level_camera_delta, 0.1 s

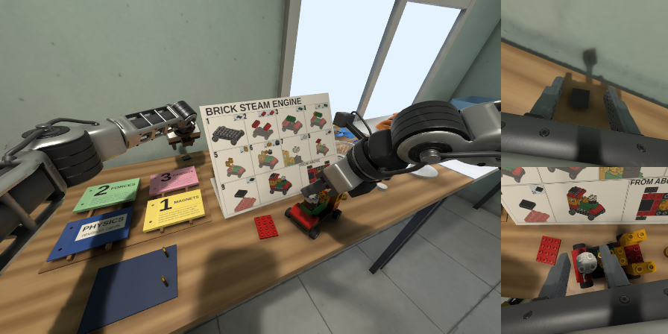R 145 256 291, -33 82 46, 81 -1 59, 41. L -274 316 615, -36 76 54, 83 0 55, 56. Base. Camera 1131, 0 57 82, 100 0 0

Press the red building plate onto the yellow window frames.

R466488495501512501531 L500516501500496500500 B500500500
